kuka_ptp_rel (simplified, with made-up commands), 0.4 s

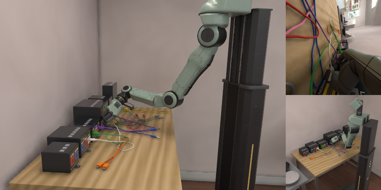R joints 47 25 71 56 -90 -138, 615 -299 40, 68 -9 -73, 18 98 5, 2, tips 19 41 127, 24 71 132, 8 54 76, -13 52 68. Torso joints 656. Base. Camera 646 1164 525, -18 -96 -20, -98 18 1

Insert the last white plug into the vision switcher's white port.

PTP_REL {A1 0.05, A2 -0.40, A3 0.86, A4 -0.42, A5 -0.22, A6 1.05}
GRIP(12.2)
SET_thumb({thumb_x 1.9, thumb_y -3.0, thumb_z 1.4})
SET_index({index_x -0.7, index_y 3.2, index_z -0.6})
SET_middle({middle_x 0.0, middle_y -0.8, middle_z 11.1})
SET_ring({ring_x 0.6, ring_y -3.2, ring_z 8.0})
